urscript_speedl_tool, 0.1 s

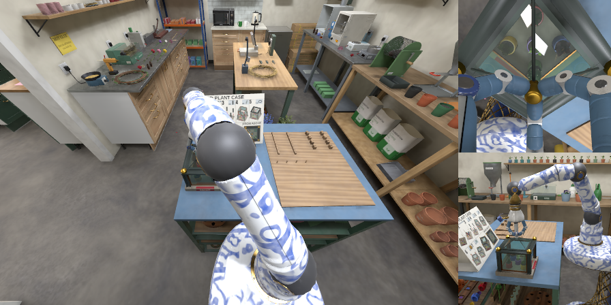R -117 513 462, -1 100 -1, 97 1 25, 12, tips 0 -14 131, 11 7 132, -12 7 132. Base. Head 0 49. Camera 1603, 0 75 66, 100 0 0

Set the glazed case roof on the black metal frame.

speedl(in_tool([0.000, 0.000, 0.000, 0.00, 0.00, 0.00]), a=5)
rq_move(255)
set_thumb([0.000, -0.052, 0.035])
set_index([0.067, 0.040, 0.055])
set_middle([-0.073, 0.037, 0.058])
set_base([0.000, 0.000, 0.00])
set_head([0.00, 0.00])
